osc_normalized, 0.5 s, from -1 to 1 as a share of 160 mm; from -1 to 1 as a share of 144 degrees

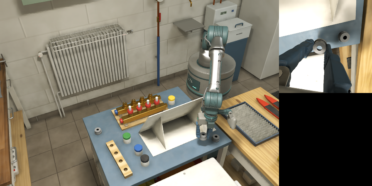R 479 524 943, 0 -1 -100, -85 53 0, 35. Base. Camera 1176 1174 1973, -34 -70 -63, -88 47 -5

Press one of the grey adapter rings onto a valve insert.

[0.020, 0.144, 0.843, -0.010, 0.007, -0.040, 0.44, 0.000, 0.000, 0.000]
